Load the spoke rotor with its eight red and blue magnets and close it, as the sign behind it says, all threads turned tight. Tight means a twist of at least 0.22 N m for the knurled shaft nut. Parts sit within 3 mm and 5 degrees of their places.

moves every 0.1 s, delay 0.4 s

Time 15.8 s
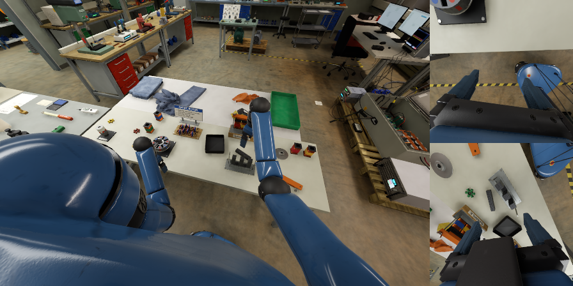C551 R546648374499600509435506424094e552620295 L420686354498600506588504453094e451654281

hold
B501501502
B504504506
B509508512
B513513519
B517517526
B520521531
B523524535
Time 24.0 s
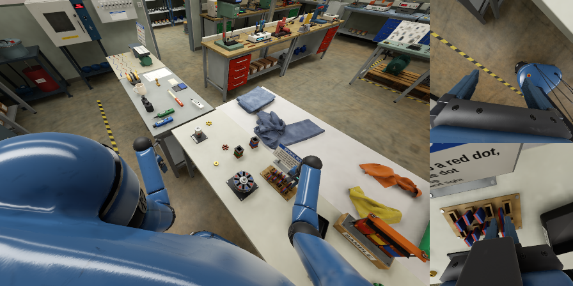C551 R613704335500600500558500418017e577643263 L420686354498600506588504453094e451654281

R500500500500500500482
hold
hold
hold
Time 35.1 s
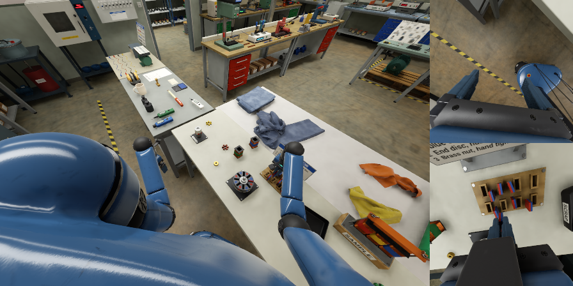C551 R587686346500600501558501418008e567642269 L420686354498600506588504453094e451654281

R462500500
R478501500
R492503500
R499506500
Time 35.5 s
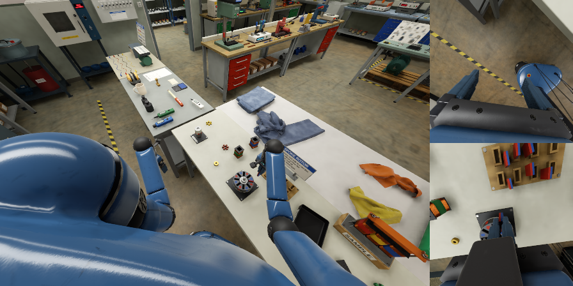C551 R559686346501600500558500419008e557644267 L420686354498600506588504453094e451654281

R500508500
R500506500
R500503500
hold
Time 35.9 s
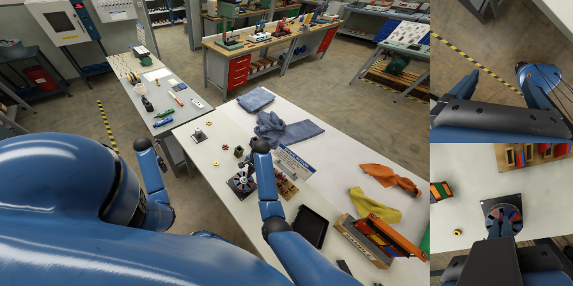C551 R553687346500600500558500419008e555644267 L420686354498600506588504453094e451654281

hold
hold
R501501500
R501503500
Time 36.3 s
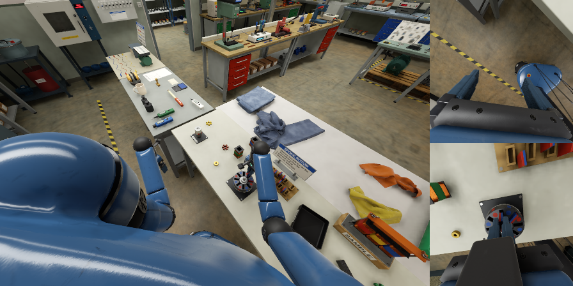C551 R553689346500600500558500419008e555644267 L420686354498600506588504453094e451654281

R501507500
R500511500
R500515499
R500516500
R500517500
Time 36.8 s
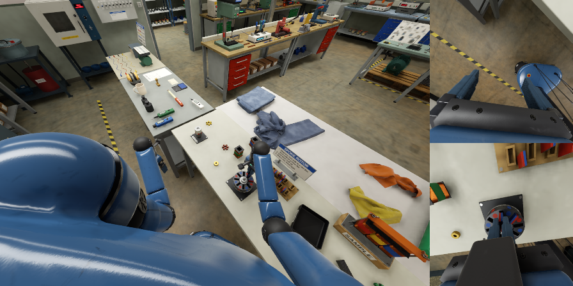C551 R553690346500600500558500419008e555644267 L420686354498600506588504453094e451654281

R500515500
R500510500
hold
R500502500
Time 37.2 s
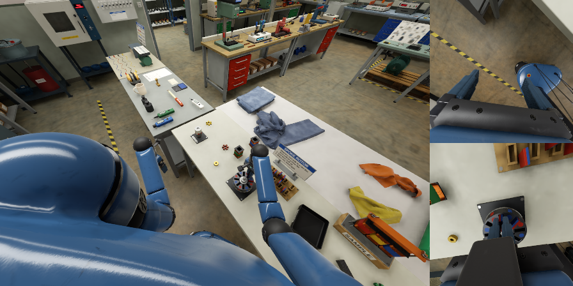C551 R554696346500600500558500419008e555644267 L420686354498600506588504453094e451654281

R500499500
R500498500
hold
hold
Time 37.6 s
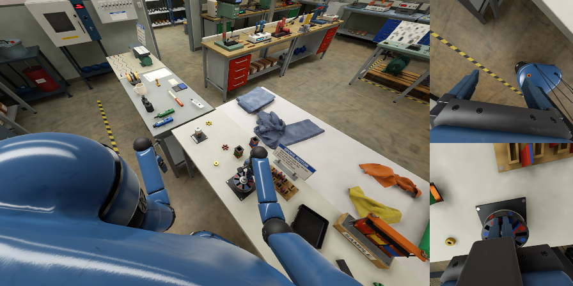C551 R554699347500600501558501419008e555644267 L420686354498600506588504453094e451654282

R500498500500500500510
hold
hold
hold
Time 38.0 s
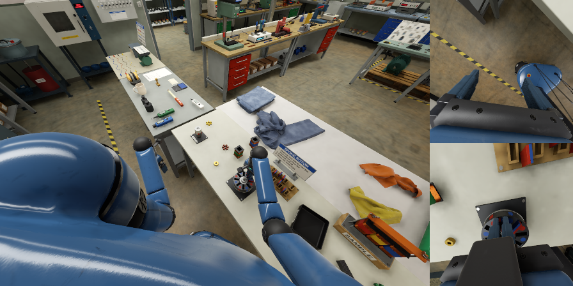C551 R554698346500600500558500419008e555644266 L420686354498600506588504453094e451654281

hold
hold
R500499499
R500496499
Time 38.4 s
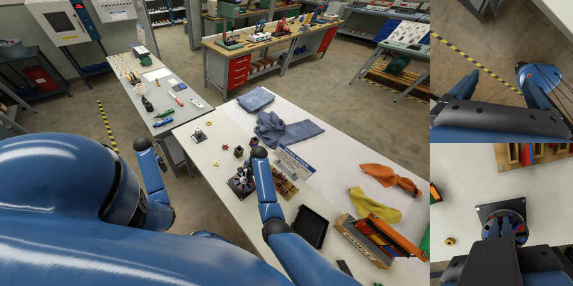C551 R554698346500600500558500419018e555644266 L420686354498600506588504453094e451654281

R500492500500499500500
R500490500500494500500
R502490500500487500500
R505494501500472500500
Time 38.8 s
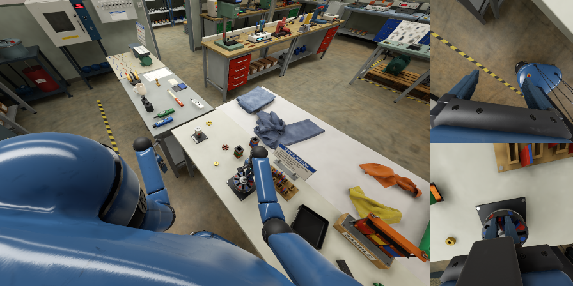C551 R554697346500600500558500419018e555644266 L420686354498600506588504453094e451654281

R510498503500457500500
R516500504500449500500
R522500505500446500500
R527500506500447500500
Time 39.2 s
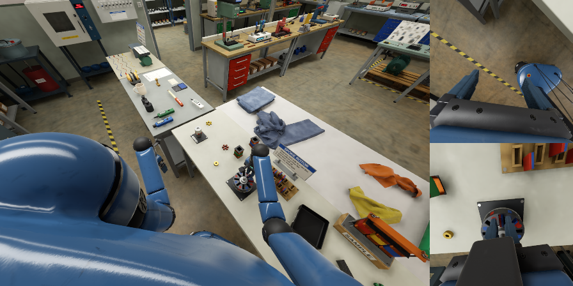C551 R555693346500600500575500434018e556644267 L420686354498600506588504453094e451654281

R532500507500448500500
R535499508500448500500
R537499508500448499500
R538500508501447499500
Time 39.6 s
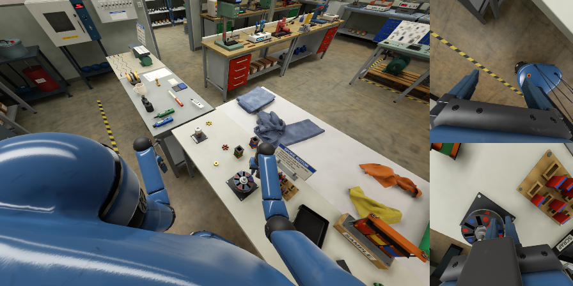C551 R564694348500600500600500507018e559643269 L420686354498600506588504453094e451654281

R538500508500446500500
R535499507500446500500
R530499507501446500500
R524500505500445499500
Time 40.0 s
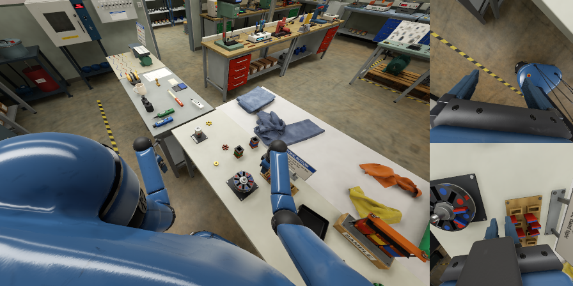C551 R580694352500600500565500576018e566639273 L420686354498600506588504453094e451654281

R518499504500445499500
R511500503500451500500
R506502501500465500500
R503505501501480500500
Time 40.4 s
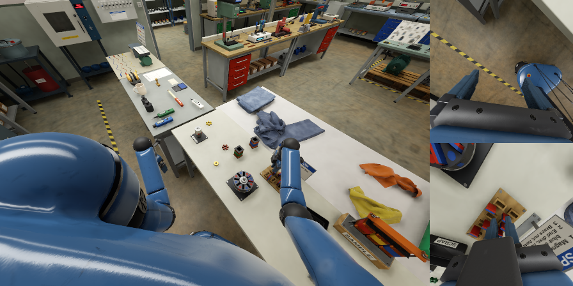C551 R594694355500600500477500597018e572635278 L420686354498600506588504453094e451654281

R501510500501491500500
R500512499
R500509500
hold
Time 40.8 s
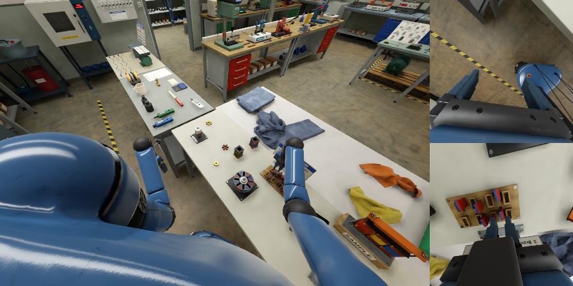C551 R597695356500600500438500578018e574633279 L420686354498600506588504453094e451654281

hold
hold
hold
R500503499500501500497
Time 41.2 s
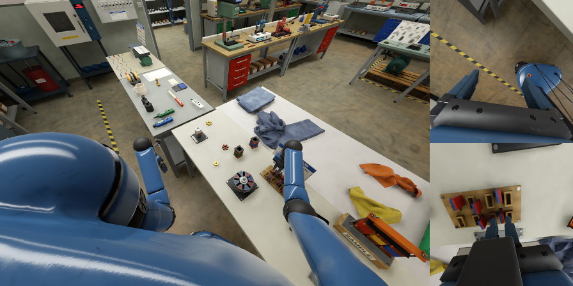C551 R597699356500600500436500577018e574633279 L420686354498600506588504453094e451654281

R500507499
R499512500499501500500
R499515500
R500513500
R500509500
hold
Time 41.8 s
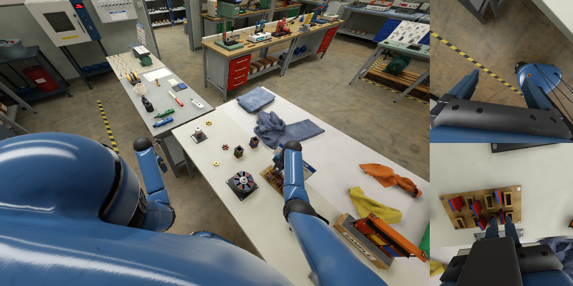C551 R597701356500600500437500577018e574633280 L420686354498600506588504453094e451654281

hold
R500500500501500500485
hold
hold
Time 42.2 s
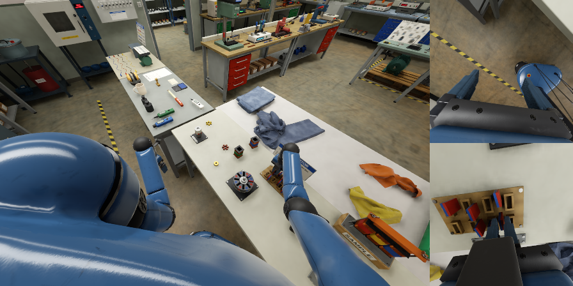C551 R597706356500600499437500578015e574632281 L420686354498600506588504453094e451654281

hold
hold
hold
hold
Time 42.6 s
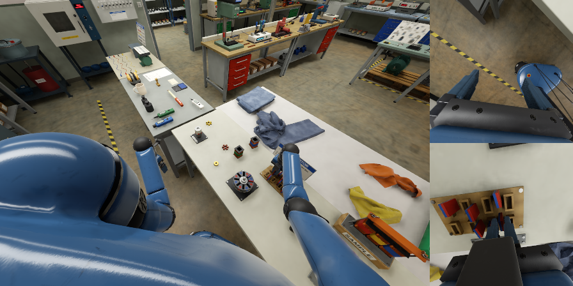C551 R597706356500600500437500578015e574632281 L420686354498600506588504453094e451654281

hold
R500495499
R500487499
R500473500500501500500
R498462500500505500500
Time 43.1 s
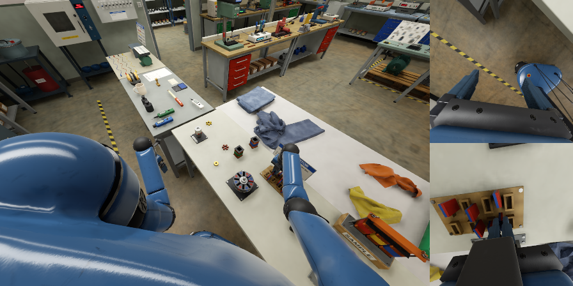C551 R597706356500600500437500578008e574632281 L420686354498600506588504453094e451654281

R494461500499518500500
R487467498499532500500
R476480497500544500500
R467492496500551500500
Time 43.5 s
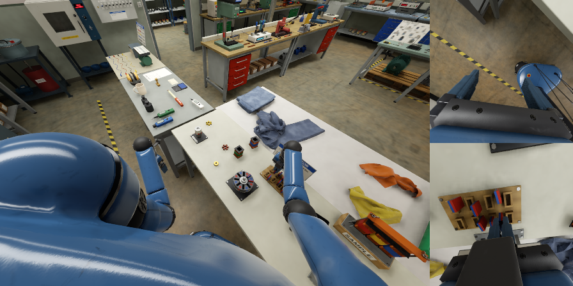C551 R597695356500600501440500580008e573634279 L420686354498600506588504453094e451654281

R458498496499552500500
R452500495500551500500
R449500494500550500500
R448500494500550501500
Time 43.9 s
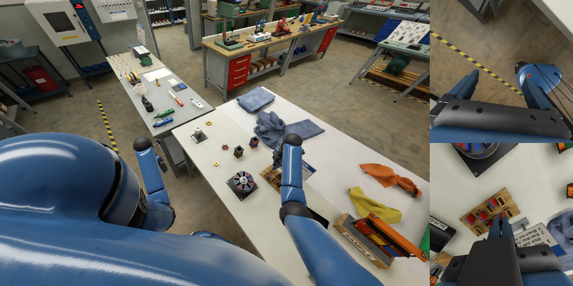C551 R585686354500600500507500600008e569636277 L420686354498600506588504453094e451654281

R451500495500550501500
R456500495500551500500
R463499496500551500500
R473500497500548501500
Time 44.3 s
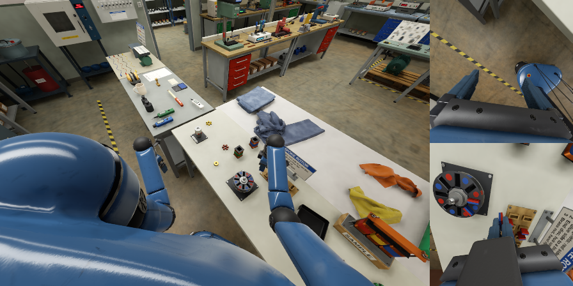C551 R565686353500600500567500574008e560640274 L420686354498600506588504453094e451654281

R483500498500541501500
R491501499500525500500
R497503500500511500500
R500506500
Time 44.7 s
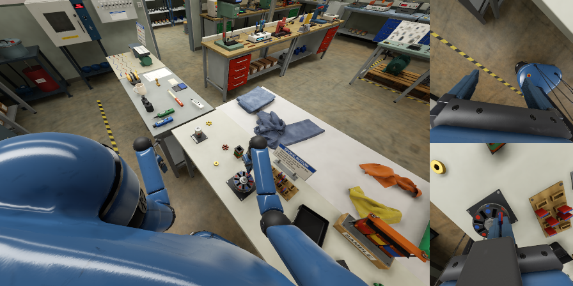C551 R549686351500600500600500508008e553641272 L420686354498600506588504453094e451654281

R500508500500501500500
R500506499
hold
R500500500
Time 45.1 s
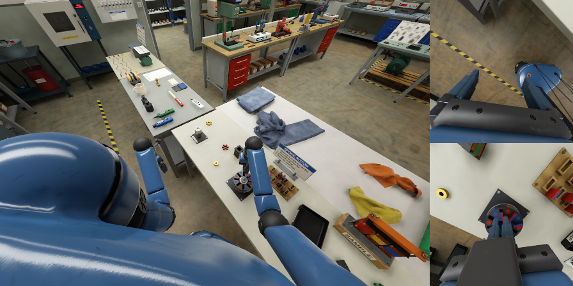C551 R546687351500600500599500484008e552641272 L420686354498600506588504453094e451654281

hold
R500500500
hold
hold
R501501500
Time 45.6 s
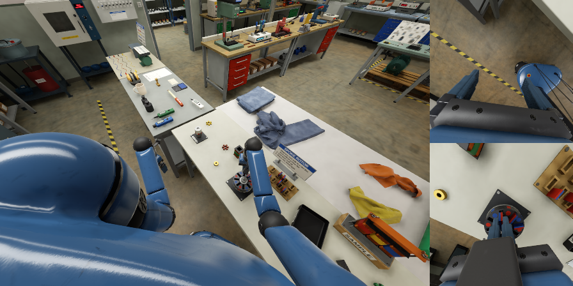C551 R546689351500600500599500484008e552641272 L420686354498600506588504453094e451654281

R501503500
R500508499
R500512499
R500515499
R500516500
R500516500
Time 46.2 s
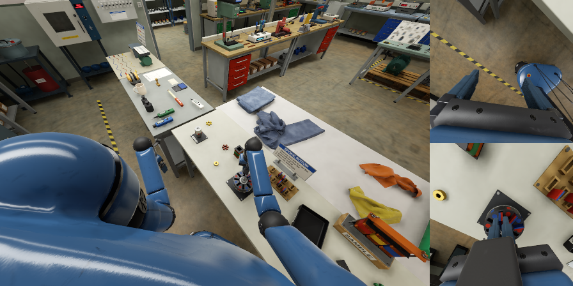C551 R546691351500600500599500484008e552641271 L420686354498600506588504453094e451654281

R500514500
R500509500
hold
R500503499
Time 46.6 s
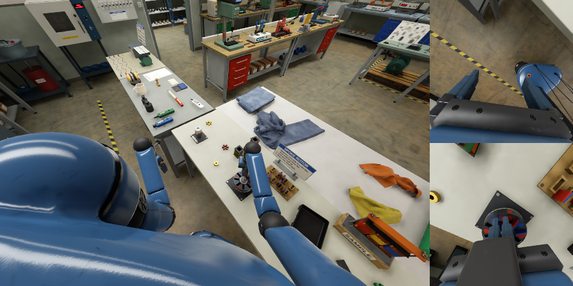C551 R546697351500600500599500484008e552641271 L420686354498600506588504453094e451654281

R500499499
hold
hold
hold
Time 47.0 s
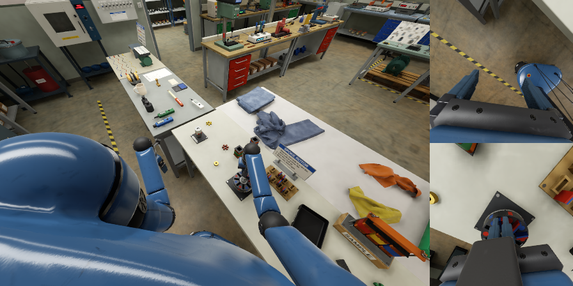C551 R546698351500600500599500484008e553641272 L420686354498600506588504453094e451654282

R500499500500500500510
hold
hold
hold
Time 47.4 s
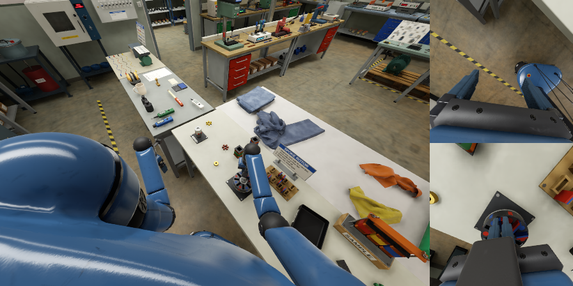C551 R546698350500600500599500484008e552642271 L420686354498600506588504453094e451654281

R500498500
R500495499
R501491500
R501490500
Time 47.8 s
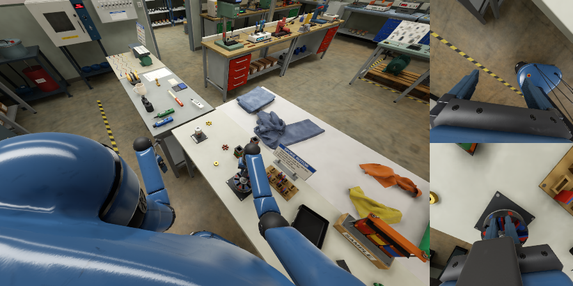C551 R546698350500600500599500484018e552641271 L420686354498600506588504453094e451654281

R505491500500502500500
R517495499500507500500
R532498499500514500500
R547500498500522500500
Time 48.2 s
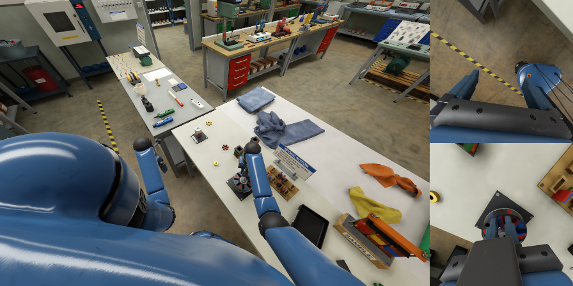C551 R547695351500600500599500484018e553641271 L420686354498600506588504453094e451654281

R558500498500528500500
R561500497500529500500
R557500498500527500500
R544500498500520500500
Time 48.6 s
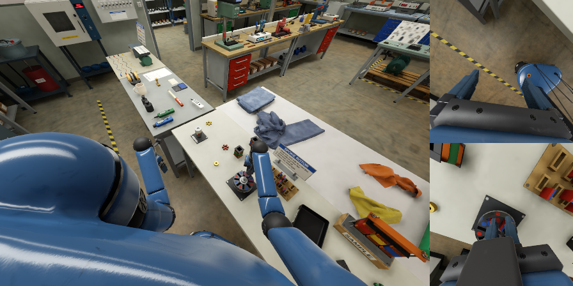C551 R563694350500600500591500458018e558642271 L420686354498600506588504453094e451654281

R529502499500512499500
R514508499500506499500
R503512500
R500510500
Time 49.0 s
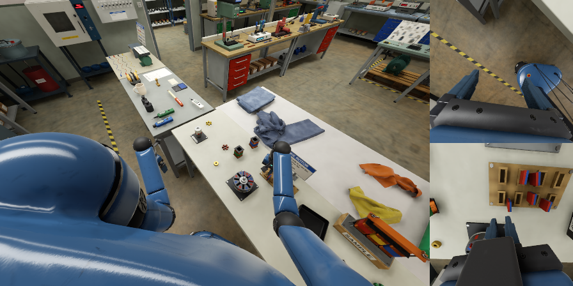C551 R583694349499600500572500431018e567641271 L420686354498600506588504453094e451654281

R500506500
hold
hold
hold
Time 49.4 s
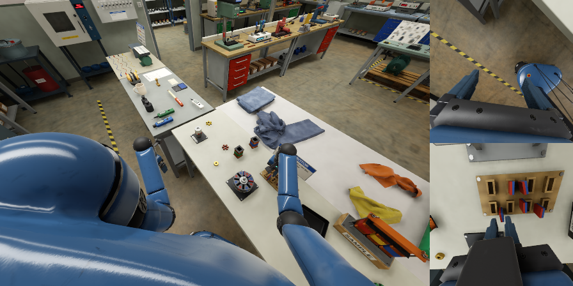C551 R587698349500600499568500427018e568640271 L420686354498600506588504453094e451654281

R500503500
R500506500501499500500
R500511500
R500516500
